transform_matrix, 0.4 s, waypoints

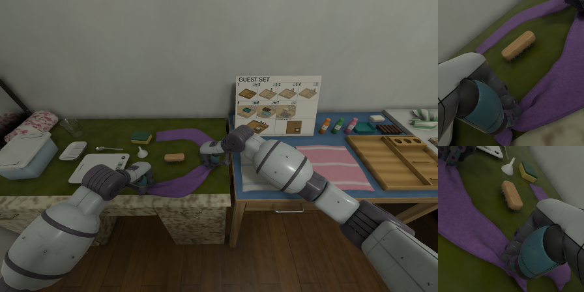R 722 43 745, 2 5 -100, 52 86 6, 0, tips 20 51 153, 31 59 154, 7 58 153. L 614 299 746, 4 0 -100, -100 7 -4, 0, tips 19 -51 152, 30 -59 154, 6 -60 154. Base. Head 0 46. Camera 215 0 1394, 70 0 -72, 0 -100 0
right matrix: -0.857 0.515 0.020 0.722 0.516 0.855 0.053 0.043 0.010 0.056 -0.998 0.745; gripper: 0.000; thumb: 0.020 0.051 0.153; index: 0.031 0.059 0.154; middle: 0.007 0.058 0.153
left matrix: -0.070 -0.997 0.045 0.614 -0.998 0.070 0.002 0.299 -0.006 -0.044 -0.999 0.746; gripper: 0.000; thumb: 0.019 -0.051 0.152; index: 0.030 -0.059 0.154; middle: 0.006 -0.060 0.154
base: 0.000 0.000 0.000
head: -0.002 0.800

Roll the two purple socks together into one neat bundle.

right matrix: -0.772 0.635 0.024 0.713 0.635 0.771 0.050 0.044 0.013 0.054 -0.998 0.796; thumb: 0.026 0.081 0.139; index: 0.028 0.039 0.144; middle: 0.007 0.050 0.149
left matrix: -0.079 -0.996 0.042 0.609 -0.997 0.079 0.000 0.291 -0.004 -0.042 -0.999 0.795; thumb: 0.025 -0.081 0.138; index: 0.028 -0.039 0.144; middle: 0.007 -0.051 0.148
